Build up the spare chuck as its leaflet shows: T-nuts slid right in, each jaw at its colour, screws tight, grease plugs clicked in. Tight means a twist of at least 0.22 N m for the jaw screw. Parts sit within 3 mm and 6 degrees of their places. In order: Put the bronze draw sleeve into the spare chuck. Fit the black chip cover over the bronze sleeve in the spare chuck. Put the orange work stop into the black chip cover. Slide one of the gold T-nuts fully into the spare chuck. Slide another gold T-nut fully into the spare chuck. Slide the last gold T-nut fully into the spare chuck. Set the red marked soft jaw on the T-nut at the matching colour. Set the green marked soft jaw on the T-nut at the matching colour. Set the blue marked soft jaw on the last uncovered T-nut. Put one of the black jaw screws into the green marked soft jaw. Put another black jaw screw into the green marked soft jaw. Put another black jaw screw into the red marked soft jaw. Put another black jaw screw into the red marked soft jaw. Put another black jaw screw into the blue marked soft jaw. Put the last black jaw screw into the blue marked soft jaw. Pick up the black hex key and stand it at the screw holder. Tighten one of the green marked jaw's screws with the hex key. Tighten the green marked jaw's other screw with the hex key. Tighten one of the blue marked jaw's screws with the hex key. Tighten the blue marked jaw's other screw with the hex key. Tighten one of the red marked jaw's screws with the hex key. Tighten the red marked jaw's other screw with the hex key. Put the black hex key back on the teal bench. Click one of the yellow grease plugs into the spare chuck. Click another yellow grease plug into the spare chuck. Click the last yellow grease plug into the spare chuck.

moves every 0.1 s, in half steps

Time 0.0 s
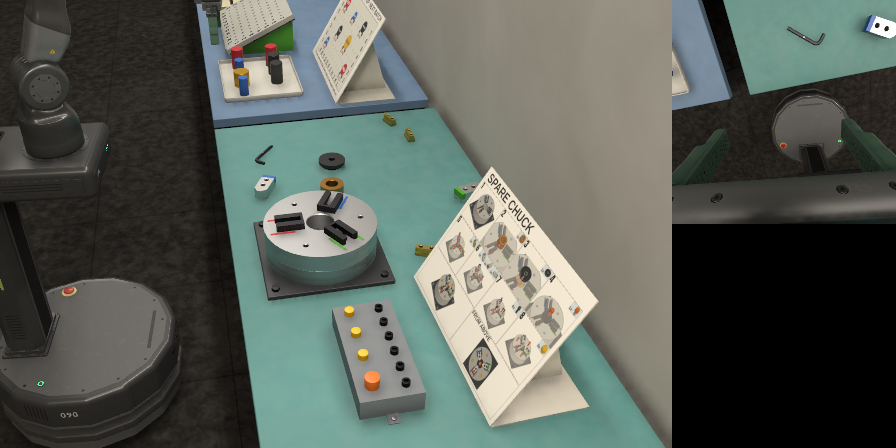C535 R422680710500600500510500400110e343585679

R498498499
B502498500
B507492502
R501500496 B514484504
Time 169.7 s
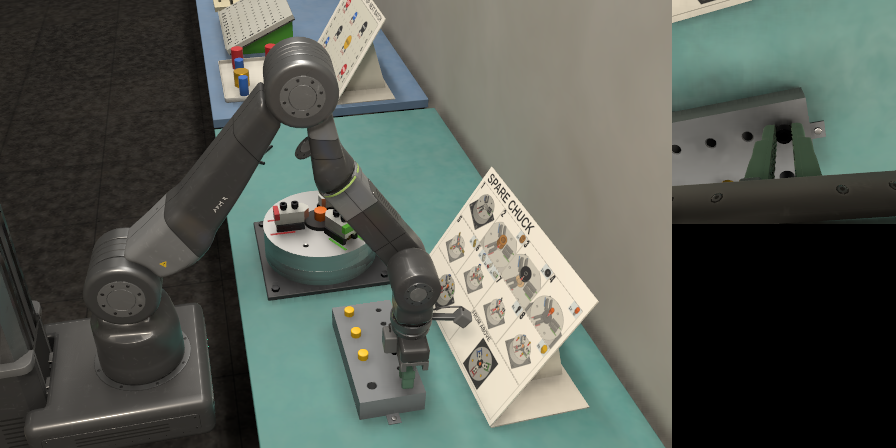C535 R532748478500600500510500400015e488609489

R497436503
R494418513501496498500
R486428542501484498500
R478450573500472500500
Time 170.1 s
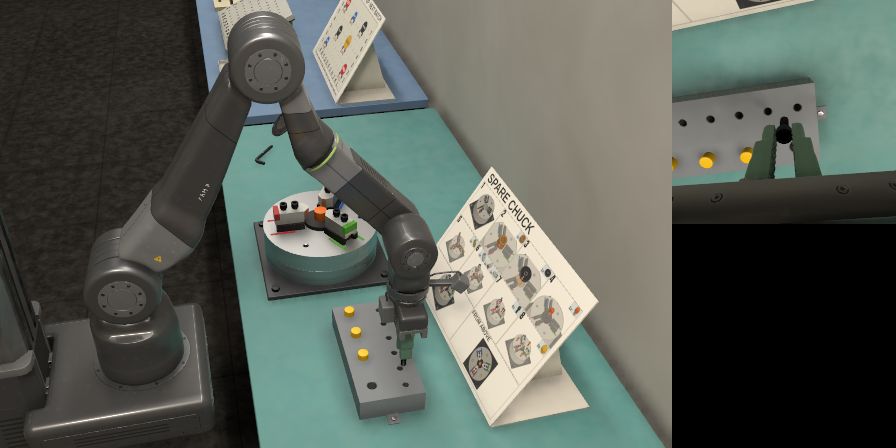C535 R530734484501600500518500402015e477601490

R474464597499462502500
R469470608500456500500
R467472613500454500500
R467472613502454501500
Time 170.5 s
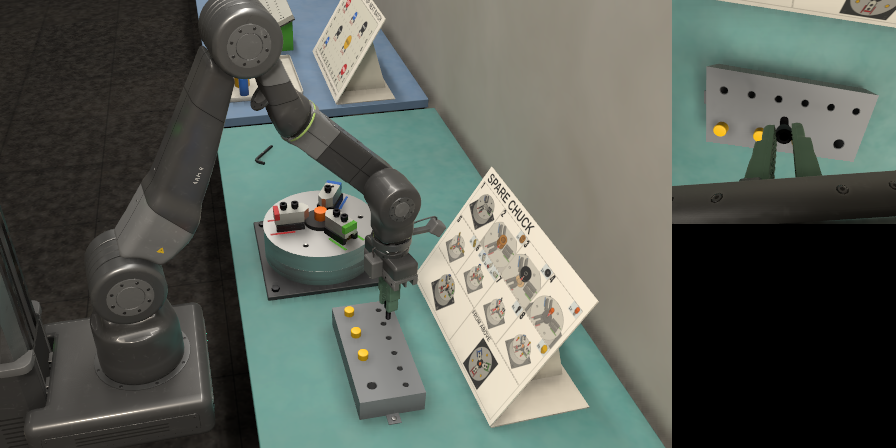C535 R524727508500600499548499413015e467596500

R467470613502454501500
R467472613502454501500
R467472613500454500500
R467472613500454500500
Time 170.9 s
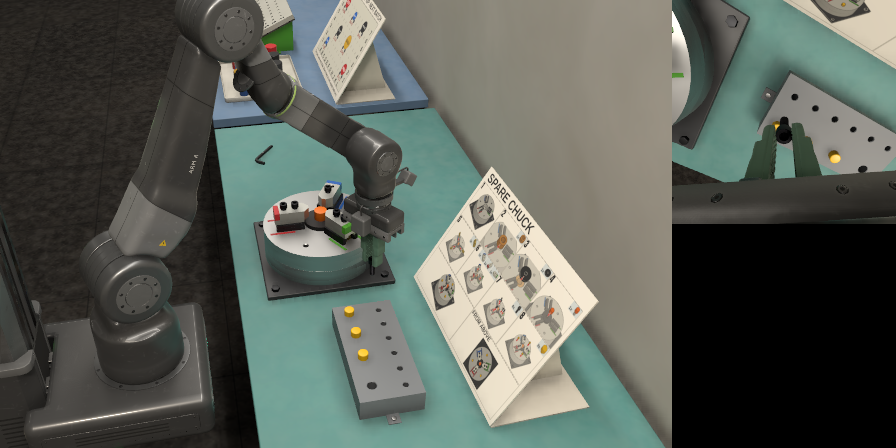C535 R517721533500600499575499434015e459595510

R467470613502454501500
R467470613502454501500
R467472613502454501500
R468472611502454501500
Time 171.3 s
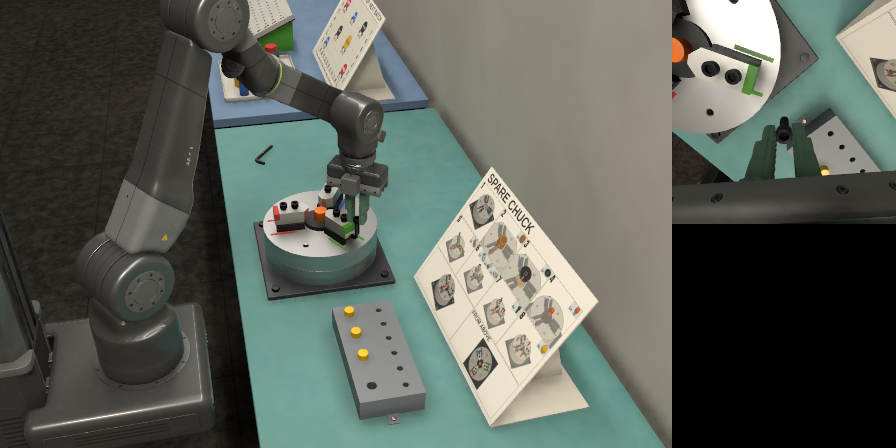C535 R510715558500600500593500464015e452595518

R469472612502454501500
R469472612500454500500
R468472611500454500500
R468472611502456501500
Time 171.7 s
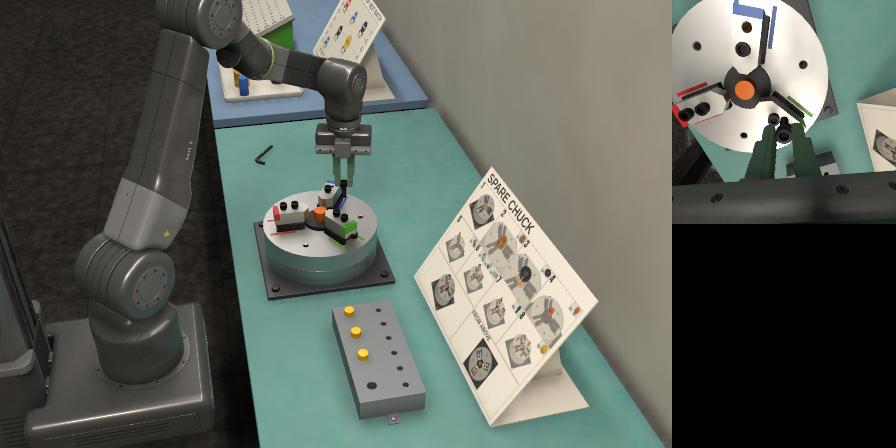C535 R503709582500600499600500498015e448598528

R468474611502456501500
R469480606502456501500
R474510586502464501500
R483540560502476501500
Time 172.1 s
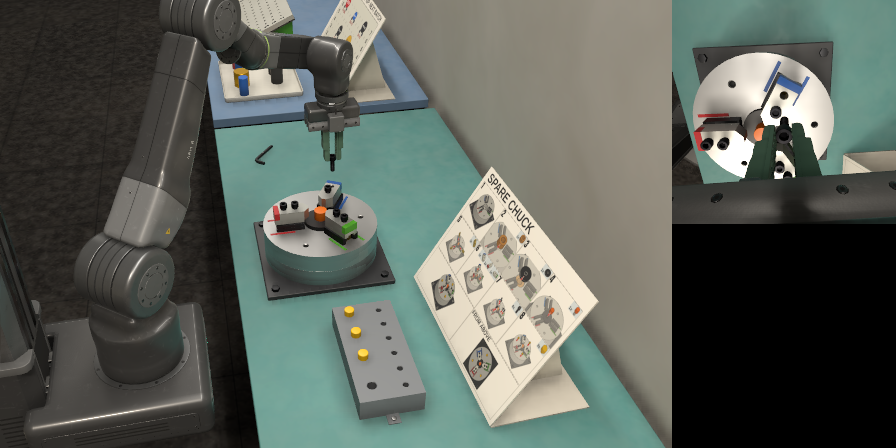C535 R497709604500600500596500527015e447604539

R492548531502486501500
R497538509
R498518499
R497504497
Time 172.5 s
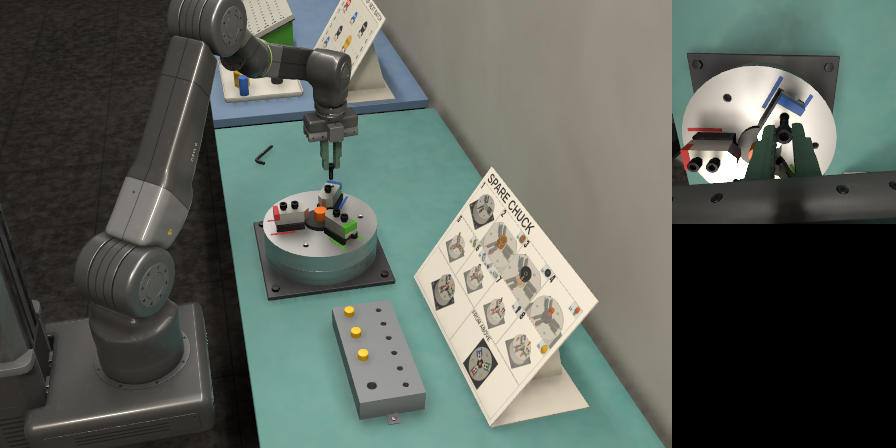C535 R497716606500600500595500531015e448609544

hold
R499498497
hold
hold
R499498496
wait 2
